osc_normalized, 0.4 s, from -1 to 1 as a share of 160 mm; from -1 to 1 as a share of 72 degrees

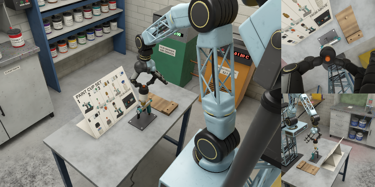R 568 -171 300, 0 0 -100, -53 -85 0, 28, tips 0 -27 159, 30 125 156, 0 25 161, -30 125 157. Base. Camera -54 656 1064, 48 -62 -62, -78 -63 2

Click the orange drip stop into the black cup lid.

[0.000, -0.001, -0.033, 0.000, 0.000, 0.000, 0.68, 0.000, 0.025, -0.009, 0.000, -0.008, 0.004, 0.000, -0.010, -0.007, 0.000, 0.000, 0.000, 0.000, 0.000, 0.000]
